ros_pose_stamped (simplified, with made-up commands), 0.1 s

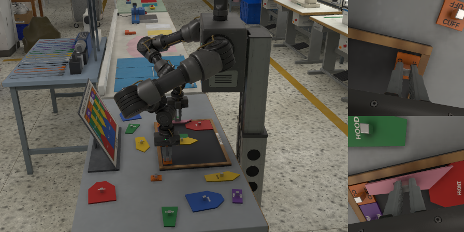R 247 -204 40, 0 0 -100, -99 -13 0, 12. L 284 203 42, 0 0 -100, 99 13 0, 12. Base. Camera 189 1720 955, 4 -91 -42, -100 -3 -2
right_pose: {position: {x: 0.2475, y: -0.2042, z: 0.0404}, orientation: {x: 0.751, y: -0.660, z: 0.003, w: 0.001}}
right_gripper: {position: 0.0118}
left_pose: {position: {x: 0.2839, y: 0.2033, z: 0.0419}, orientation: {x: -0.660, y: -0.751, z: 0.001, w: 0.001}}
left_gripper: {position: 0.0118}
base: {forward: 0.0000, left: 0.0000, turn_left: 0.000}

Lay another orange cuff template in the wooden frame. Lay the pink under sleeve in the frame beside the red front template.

right_pose: {position: {x: 0.2475, y: -0.2035, z: 0.0400}, orientation: {x: 0.751, y: -0.660, z: 0.003, w: 0.001}}
right_gripper: {position: 0.0000}
left_pose: {position: {x: 0.2841, y: 0.2042, z: 0.0418}, orientation: {x: -0.660, y: -0.751, z: 0.001, w: 0.001}}
left_gripper: {position: 0.0000}
